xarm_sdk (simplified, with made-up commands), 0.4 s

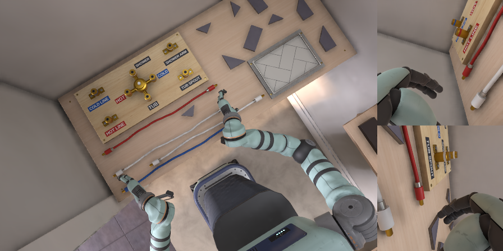R 522 -175 78, 14 -58 -80, 99 14 7, 70, tips 13 -2 105, 18 80 106, 3 81 105. L 441 327 101, 20 45 -87, -95 -13 -29, 70, tips 13 2 105, 18 -80 106, 3 -81 105. Base. Camera 440 65 1147, 8 -5 -100, -51 -86 0
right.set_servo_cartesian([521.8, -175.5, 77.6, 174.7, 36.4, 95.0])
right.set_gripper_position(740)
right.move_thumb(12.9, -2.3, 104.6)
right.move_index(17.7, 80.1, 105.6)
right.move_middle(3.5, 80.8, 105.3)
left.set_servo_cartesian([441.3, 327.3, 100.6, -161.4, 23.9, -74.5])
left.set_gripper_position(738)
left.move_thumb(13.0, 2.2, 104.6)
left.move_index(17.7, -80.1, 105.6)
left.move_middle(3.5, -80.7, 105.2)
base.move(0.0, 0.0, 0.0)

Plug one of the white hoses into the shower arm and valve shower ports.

right.set_servo_cartesian([516.0, -153.6, 68.2, 175.1, 37.4, 90.8])
right.set_gripper_position(448)
right.move_thumb(13.0, 12.6, 104.4)
right.move_index(17.7, 69.3, 105.4)
right.move_middle(3.5, 70.7, 105.3)
left.set_servo_cartesian([482.6, 342.6, 76.6, -169.6, 33.2, -80.9])
left.set_gripper_position(446)
left.move_thumb(13.0, -12.6, 104.4)
left.move_index(17.7, -69.3, 105.4)
left.move_middle(3.5, -70.6, 105.3)
base.move(0.1, -0.1, 0.0)
